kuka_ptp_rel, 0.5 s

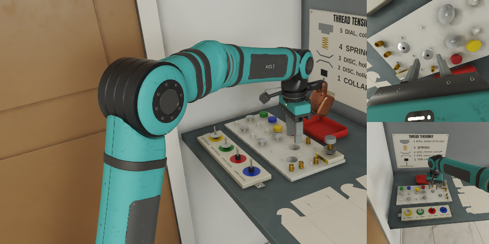R joints -29 17 90 0 73 38, 722 371 53, 0 0 -100, 16 99 0, 42. Camera 163 -444 600, 24 87 -43, 94 -32 -14

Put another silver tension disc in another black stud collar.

PTP_REL {A1 0.02, A2 0.24, A3 0.79, A4 0.01, A5 -1.01, A6 -0.02}
